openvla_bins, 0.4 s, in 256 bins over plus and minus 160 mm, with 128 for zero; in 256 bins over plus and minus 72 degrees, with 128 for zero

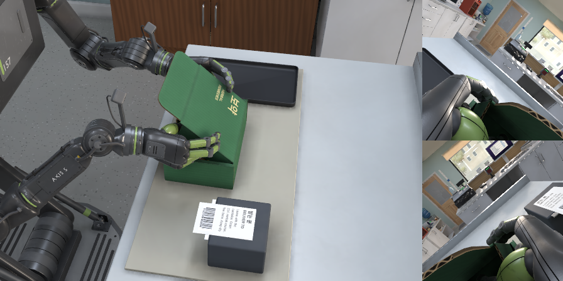R -13 -18 1161, 75 -27 61, 65 50 -57, 46, tips 15 17 125, 24 77 125, 7 79 125, -10 40 66, -21 39 60. L 11 -116 1264, 51 74 -45, -86 38 -35, 47, tips 15 -17 124, 23 -77 125, 8 -80 126, -10 -40 66, -21 -39 60. Base. Camera 925, 1 -72 -69

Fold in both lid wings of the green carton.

127 129 129 128 128 128 116 128 128 128 128 128 128 128 126 127 128 128 128 128 128 128 127 129 129 128 129 127 115 128 128 128 128 128 128 127 130 128 128 128 128 128 128 128 128 128 128
